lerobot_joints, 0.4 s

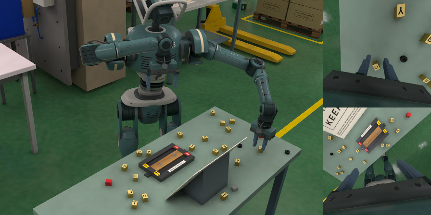R joints 112 26 -83 110 -65 98 -93, 349 -51 369, 0 0 -100, 0 -100 0, 110. L joints 60 63 -74 81 79 -76 -43, 472 425 61, 0 -1 -100, -87 -50 0, 36. Torso joints 492. Base. Camera 1758 -499 1163, -81 26 -52, 27 96 6
{"right_j1.pos": 112.2, "right_j2.pos": 25.8, "right_j3.pos": -83.3, "right_j4.pos": 109.9, "right_j5.pos": -65.4, "right_j6.pos": 97.9, "right_j7.pos": -92.9, "right_grip.pos": 100, "left_j1.pos": 59.8, "left_j2.pos": 63.2, "left_j3.pos": -74.5, "left_j4.pos": 81.2, "left_j5.pos": 79.3, "left_j6.pos": -76.1, "left_j7.pos": -42.6, "left_grip.pos": 33, "t1.pos": 491.5, "forward.pos": 0.0, "left.pos": 0.0, "turn_left.pos": 0.0}

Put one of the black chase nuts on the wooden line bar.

{"right_j1.pos": 112.2, "right_j2.pos": 25.8, "right_j3.pos": -83.4, "right_j4.pos": 109.9, "right_j5.pos": -65.4, "right_j6.pos": 97.9, "right_j7.pos": -92.9, "right_grip.pos": 100, "left_j1.pos": 60.3, "left_j2.pos": 61.8, "left_j3.pos": -71.0, "left_j4.pos": 56.8, "left_j5.pos": 83.2, "left_j6.pos": -76.1, "left_j7.pos": -66.5, "left_grip.pos": 33, "t1.pos": 491.5, "forward.pos": -0.2, "left.pos": -0.1, "turn_left.pos": 0.0}
